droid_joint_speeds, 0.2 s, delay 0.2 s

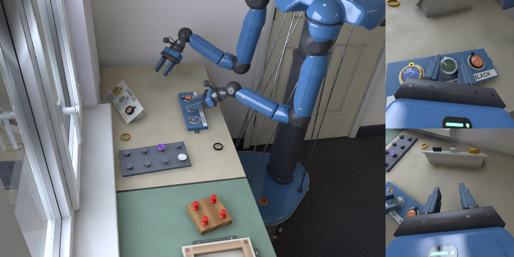R joints 41 -1 118 47 -89 126, 493 -355 118, 72 34 -60, 42 -91 0, 45. L joints -52 -8 110 -19 -48 -158, 420 -135 48, 68 -49 -55, -58 -81 0, 43. Torso joints 640. Base. Camera 1111 1255 1238, -34 -67 -65, -91 42 4

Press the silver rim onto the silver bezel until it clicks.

[0.00, -0.01, 0.01, 0.00, 0.00, 0.00, 0.52, 0.00, -0.01, 0.01, -0.01, 0.00, 0.01, 0.39, 0.001, 0.000, 0.000, 0.00]
